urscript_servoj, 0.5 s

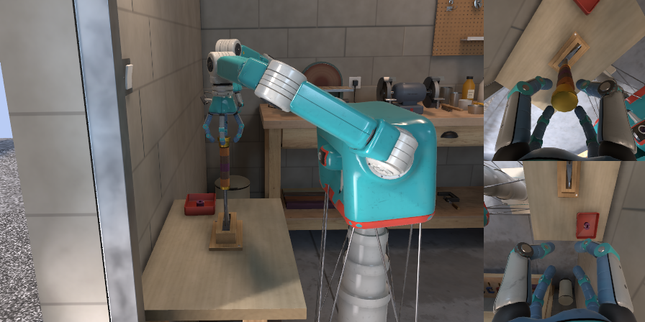R joints 118 63 -76 95 -60 104 -72, 434 -206 361, -1 0 -100, 68 -73 0, 44, tips 0 -28 123, 29 0 123, 0 29 123, -28 0 123. L joints 123 33 -83 75 -59 95 -28, 459 24 327, 0 0 -100, -10 -99 0, 51, tips 0 32 123, 33 0 123, 0 -32 123, -33 0 123. Torso joints 319. Base. Camera 462 1248 604, -4 -96 -27, -100 5 -2
servoj([2.0513, 1.1045, -1.3247, 1.6620, -1.0423, 1.8074, -1.2546]) # right
rq_move(167) # right
set_thumb([0.000, -0.028, 0.123]) # right
set_index([0.029, 0.000, 0.123]) # right
set_middle([0.000, 0.029, 0.123]) # right
set_ring([-0.028, 0.000, 0.123]) # right
servoj([2.1507, 0.5807, -1.4470, 1.3066, -1.0366, 1.6561, -0.4871]) # left
rq_move(151) # left
set_thumb([0.000, 0.032, 0.123]) # left
set_index([0.033, 0.000, 0.123]) # left
set_middle([0.000, -0.032, 0.123]) # left
set_ring([-0.033, 0.000, 0.123]) # left
set_torso([0.319])
set_base([0.000, 0.000, 0.0000])

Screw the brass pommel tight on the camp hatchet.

servoj([2.0469, 1.1042, -1.3264, 1.6650, -1.0443, 1.8030, -1.2542]) # right
rq_move(166) # right
servoj([2.2556, 0.5789, -1.6323, 1.2998, -0.8965, 1.5612, 0.6321]) # left
rq_move(150) # left
set_index([0.034, 0.000, 0.123]) # left
set_middle([0.000, -0.033, 0.123]) # left
set_torso([0.321])
